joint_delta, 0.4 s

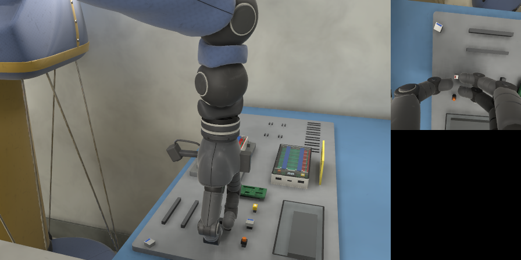R joints 96 64 -115 105 -70 -3 46, 674 -489 31, 0 0 -100, 9 100 0, 9, tips 0 -16 159, 15 15 160, -15 15 161. Torso joints 728. Base. Camera 739 -1048 433, -17 92 -36, 98 18 0

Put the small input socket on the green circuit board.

R491501500499512493492501t500500500i500500500m500500500 B500500500
